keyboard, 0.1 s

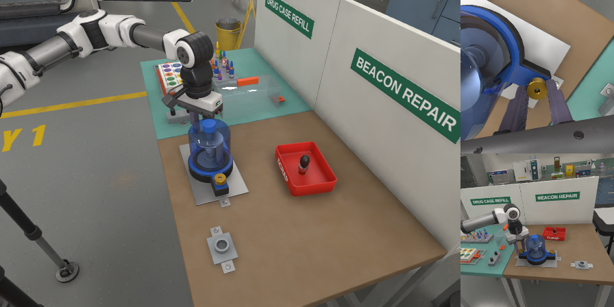R -73 482 616, 1 100 1, -85 1 53, 26. Camera 1322, 1 68 74, 100 -1 0

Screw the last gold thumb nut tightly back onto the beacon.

> a1 e11 x10
